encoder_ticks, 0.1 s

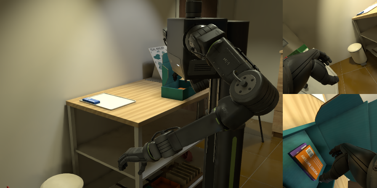R joints -30 4 104 102 45 -69 -59, -96 -656 900, -30 -32 -90, 72 -69 1, 67, tips 12 0 105, 17 79 105, 3 79 105, -10 79 102, -23 80 90. L joints -26 73 -25 114 -50 2 107, 339 268 817, 16 -28 -95, -81 51 -29, 44, tips 13 -11 105, 18 -68 105, 3 -68 106, -10 -68 102, -23 -69 92. Torso joints 782. Base. Camera 436 1153 1339, -14 -95 -27, -99 15 -1
1710,2098,3233,3211,2559,1258,1376,67,12,0,105,17,79,105,3,79,105,-10,79,102,-23,80,90,1757,2878,1765,3348,1476,2072,3265,44,13,-11,105,18,-68,105,3,-68,106,-10,-68,102,-23,-69,92,782,0,0,2048

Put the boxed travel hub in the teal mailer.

1716,2077,3255,3293,2546,1274,1376,67,12,0,105,17,79,105,3,79,105,-10,79,102,-23,81,90,1757,2879,1765,3349,1476,2071,3265,44,13,-11,105,18,-68,105,3,-68,106,-10,-68,102,-23,-69,92,782,0,0,2048
